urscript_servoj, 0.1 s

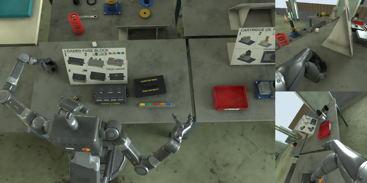R joints 144 147 -73 115 -94 76 -100, 175 -648 187, 95 20 -24, 12 -95 -30, 96, tips 15 -12 123, 21 106 124, 4 106 125, -13 107 122, -28 104 102. L joints 85 61 -77 73 134 -74 -23, 515 288 21, -42 -50 -76, -76 65 0, 27, tips 15 -18 124, 15 -75 126, 6 -43 74, -10 -40 66, -21 -39 58. Torso joints 192. Base. Camera -257 -425 1783, 34 4 -94, 7 -100 -2
servoj([2.5170, 2.5572, -1.2664, 2.0098, -1.6388, 1.3339, -1.7441]) # right
rq_move(0) # right
set_thumb([0.015, -0.012, 0.123]) # right
set_index([0.021, 0.106, 0.124]) # right
set_middle([0.004, 0.106, 0.125]) # right
set_ring([-0.013, 0.107, 0.122]) # right
set_little([-0.028, 0.104, 0.102]) # right
servoj([1.4783, 1.0658, -1.3368, 1.2736, 2.3455, -1.2868, -0.4025]) # left
rq_move(185) # left
set_thumb([0.015, -0.018, 0.124]) # left
set_index([0.015, -0.075, 0.126]) # left
set_middle([0.006, -0.043, 0.074]) # left
set_ring([-0.010, -0.040, 0.066]) # left
set_little([-0.021, -0.039, 0.058]) # left
set_torso([0.192])
set_base([0.000, 0.000, 0.0000])

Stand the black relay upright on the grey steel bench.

servoj([1.5056, 1.0959, -1.3451, 1.3637, 2.2550, -1.2275, -0.3759]) # left
rq_move(184) # left
set_index([0.015, -0.076, 0.125]) # left
set_middle([0.006, -0.044, 0.074]) # left
set_little([-0.021, -0.039, 0.059]) # left
set_base([0.000, 0.000, -0.0001])
